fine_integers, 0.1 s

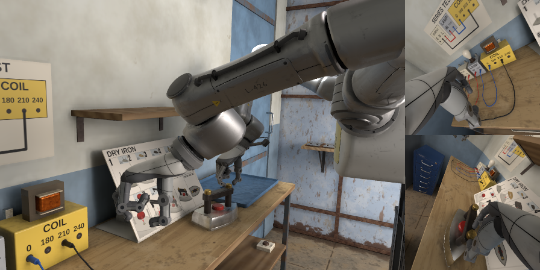R 475 -28 121, 0 -1 -100, 56 83 -1, 17, tips 16 28 122, 18 74 123, 7 47 80, -11 43 71. L 455 551 210, 13 11 -99, -94 -29 -16, 19, tips 16 -26 122, 17 -75 123, 6 -47 80, -11 -43 71. Base. Camera 138 998 448, 40 -91 -13, -91 -40 3
47512,-2840,12126,9230,29974,-175,1662,1597,2784,12190,1784,7440,12334,667,4692,7970,-1074,4350,7072,45492,55140,21023,-23952,17658,-633,1885,1563,-2601,12234,1738,-7511,12346,649,-4701,7995,-1052,-4333,7085,0,0,0

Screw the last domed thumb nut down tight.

47778,-2692,12161,2496,31309,-31,1654,1562,2782,12188,1782,7441,12330,697,4701,8012,-1073,4340,7116,45528,55147,20974,-23955,17661,-619,1897,1512,-2601,12231,1683,-7492,12336,669,-4709,7967,-1055,-4351,7050,-15,-16,0
